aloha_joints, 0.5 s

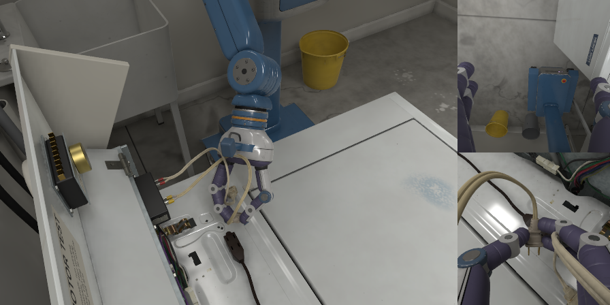R joints 138 22 77 111 31 -9, 722 -488 66, 52 -45 -73, -72 -69 -9, 10, tips 0 -13 144, 12 12 146, -12 16 146. L joints 133 0 38 0 -94 90, 666 225 198, 0 0 -100, 0 -100 0, 126, tips 0 75 145, 12 -74 147, -12 -74 147. Torso joints 641. Camera 1080 -624 628, -64 24 -73, 43 90 -9
[2.324, -0.001, 0.658, -0.003, -1.644, 1.572, 1.00, 0.000, 0.075, 0.145, 0.012, -0.074, 0.147, -0.012, -0.074, 0.147, 2.402, 0.384, 1.352, 1.936, 0.541, -0.158, 0.08, 0.000, -0.013, 0.144, 0.012, 0.012, 0.146, -0.012, 0.016, 0.146, 0.641]

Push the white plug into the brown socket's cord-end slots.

[2.325, -0.001, 0.658, -0.003, -1.642, 1.572, 1.00, 0.000, 0.075, 0.145, 0.012, -0.074, 0.147, -0.012, -0.074, 0.147, 2.454, 0.479, 1.555, 1.012, 0.454, 0.508, 0.00, 0.000, 0.022, 0.121, 0.012, -0.016, 0.130, -0.012, -0.015, 0.130, 0.641]
